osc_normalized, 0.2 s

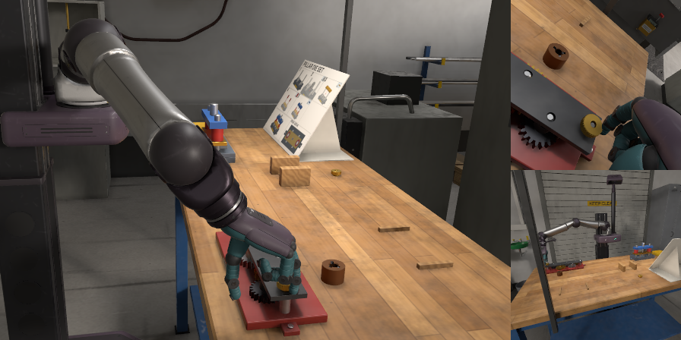R 344 -645 66, 0 0 -100, 100 0 0, 45, tips 15 8 124, 12 93 125, 6 43 74, -10 40 66, -21 39 60. Base. Camera 181 -1253 447, 22 92 -31, 97 -22 4

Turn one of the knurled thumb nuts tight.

[0.000, -0.003, 0.000, 0.000, 0.000, 0.000, 0.18, 0.000, 0.000, 0.000, 0.004, -0.022, 0.000, 0.000, 0.000, 0.000, 0.000, 0.000, 0.000, 0.000, 0.000, 0.000, 0.000, 0.000, 0.000]
